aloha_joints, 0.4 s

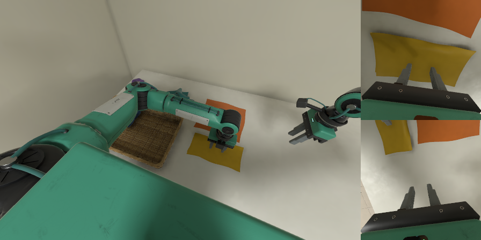R joints 85 61 -86 111 -88 83 -40, 538 -290 172, 1 14 -99, 100 1 1, 32. L joints 69 16 -91 106 69 -89 -89, 453 -31 39, 0 0 -100, 1 -100 0, 47. Torso joints 640. Base. Head 22 52. Camera 125 26 624, 57 23 -79, 38 -93 0
[1.209, 0.276, -1.588, 1.852, 1.202, -1.560, -1.547, 0.43, 1.477, 1.064, -1.508, 1.944, -1.537, 1.453, -0.706, 0.29, 0.640, 0.000, 0.000, 0.000, 0.385, 0.906]

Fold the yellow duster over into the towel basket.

[1.178, 0.275, -1.613, 1.826, 1.165, -1.528, -1.559, 0.43, 1.477, 1.064, -1.508, 1.944, -1.537, 1.453, -0.706, 0.29, 0.640, 0.000, 0.000, 0.000, 0.385, 0.906]
